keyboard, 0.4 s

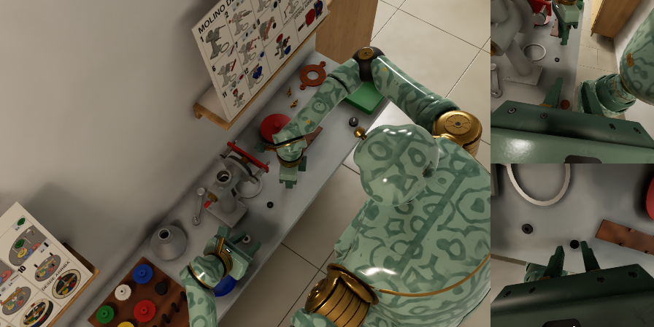R 30 1485 744, 1 100 -1, 14 1 99, 32. L -82 1382 518, 50 61 62, 78 0 -63, 37. Base. Camera 2315, -6 88 47, 100 7 0

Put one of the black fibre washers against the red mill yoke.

R> d2 f19 w4 l1
